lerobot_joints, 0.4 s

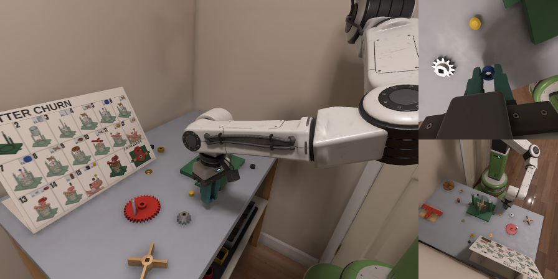R joints -106 68 109 97 -65 -75 16, 586 317 44, 0 0 -100, -25 -97 0, 21. Torso joints 579. Base. Camera 359 724 472, 45 -76 -46, -84 -53 6
{"j1.pos": -105.7, "j2.pos": 67.9, "j3.pos": 109.2, "j4.pos": 96.7, "j5.pos": -64.7, "j6.pos": -75.1, "j7.pos": 16.0, "grip.pos": 22, "t1.pos": 579.5, "forward.pos": 0.0, "left.pos": 0.0, "turn_left.pos": 0.0}

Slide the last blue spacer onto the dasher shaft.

{"j1.pos": -104.1, "j2.pos": 72.2, "j3.pos": 105.1, "j4.pos": 111.0, "j5.pos": -67.7, "j6.pos": -83.4, "j7.pos": 3.5, "grip.pos": 0, "t1.pos": 578.5, "forward.pos": 0.0, "left.pos": -0.1, "turn_left.pos": 0.0}
